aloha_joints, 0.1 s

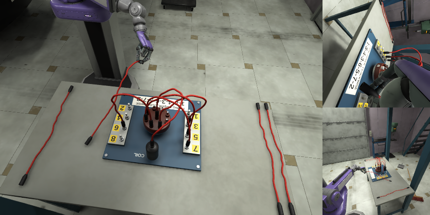R joints -64 83 6 -42 -53 4, 413 460 167, 53 -37 -76, 48 87 -10, 9, tips 16 35 121, 23 60 122, 8 58 122, -8 28 64, -17 31 57. Torso joints 715. Base. Camera 1147 644 823, -57 -5 -82, -12 99 2
[-1.109, 1.444, 0.006, -0.733, -0.926, 0.062, 0.10, 0.016, 0.035, 0.121, 0.023, 0.060, 0.122, 0.008, 0.058, 0.122, -0.008, 0.028, 0.064, -0.017, 0.031, 0.057, 0.715, 0.000, 0.000, 0.000]

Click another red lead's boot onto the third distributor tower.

[-1.188, 1.429, 0.031, -0.991, -0.945, 0.211, 0.00, 0.019, 0.066, 0.105, 0.021, 0.044, 0.117, 0.005, 0.043, 0.114, -0.008, 0.028, 0.063, -0.016, 0.031, 0.058, 0.715, 0.000, 0.000, 0.000]
